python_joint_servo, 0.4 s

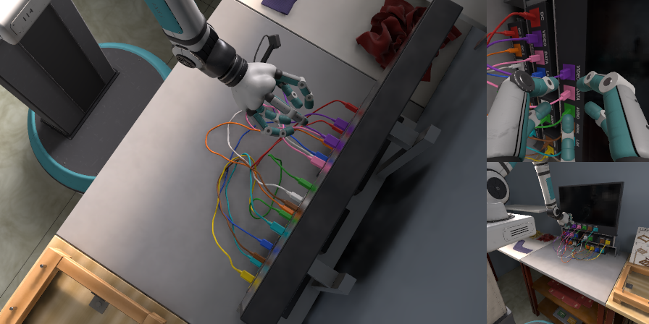R joints -9 42 124 3 -45 58, 672 88 284, 85 9 -52, 36 -82 44, 50, tips 0 -33 147, 31 -10 147, 19 26 147, -19 26 147, -31 -10 147. Torso joints 875. Base. Camera 748 -244 1274, -11 19 -98, 85 53 1
arm.servo_j([-0.158, 0.733, 2.161, 0.056, -0.777, 1.015])
arm.gripper.move(0.050)
arm.move_thumb(0.000, -0.033, 0.147)
arm.move_index(0.031, -0.010, 0.147)
arm.move_middle(0.019, 0.026, 0.147)
arm.move_ring(-0.019, 0.026, 0.147)
arm.move_little(-0.031, -0.010, 0.147)
torso.move(0.875)
base.move(0.000, 0.000, 0.000)

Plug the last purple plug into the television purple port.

arm.servo_j([-0.056, 0.669, 2.379, -0.201, -0.871, 0.847])
arm.gripper.move(0.081)
arm.move_thumb(0.000, -0.050, 0.147)
arm.move_index(0.047, -0.015, 0.147)
arm.move_middle(0.029, 0.040, 0.146)
arm.move_ring(-0.029, 0.040, 0.147)
arm.move_little(-0.047, -0.016, 0.147)
